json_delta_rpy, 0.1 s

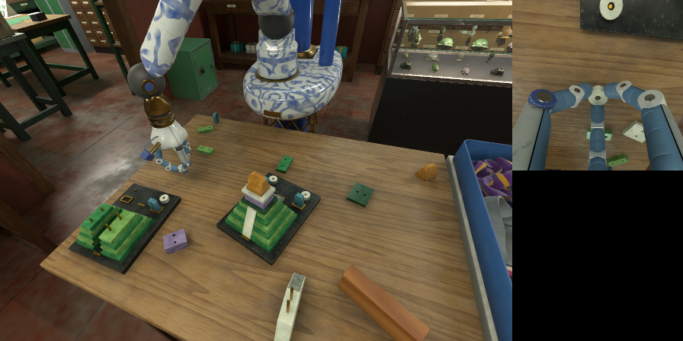R 512 -141 862, -1 1 -100, -41 -91 0, 18, tips 0 -16 146, 14 9 146, -16 9 146. Base. Camera 896 278 1318, -65 -31 -69, -37 93 -7

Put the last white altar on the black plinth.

{"arm": {"position": {"x": 16.8, "y": -19.3, "z": -1.5}, "rotation": {"roll": -0.3, "pitch": 0.2, "yaw": -1.0}, "grip": 0.03}}
